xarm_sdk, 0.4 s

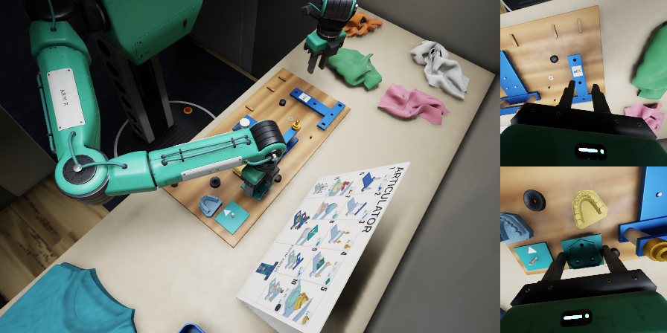R 626 -145 852, 1 -1 -100, 1 100 -1, 73. L 534 253 950, 0 1 -100, 35 94 1, 33. Base. Camera 805 -487 1612, -26 42 -87, 77 63 7
right.set_servo_cartesian([626.0, -144.9, 851.9, -179.7, 0.3, 179.6])
right.set_gripper_position(562)
left.set_servo_cartesian([534.0, 253.3, 950.5, 179.5, -0.2, 159.3])
left.set_gripper_position(257)
base.move(0.0, 0.0, 0.0)

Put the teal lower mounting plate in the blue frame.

right.set_servo_cartesian([602.5, -109.5, 935.7, -179.6, 0.3, 179.6])
right.set_gripper_position(486)
left.set_servo_cartesian([533.8, 253.6, 950.5, 179.5, -0.2, 159.3])
base.move(0.0, -0.1, 0.0)
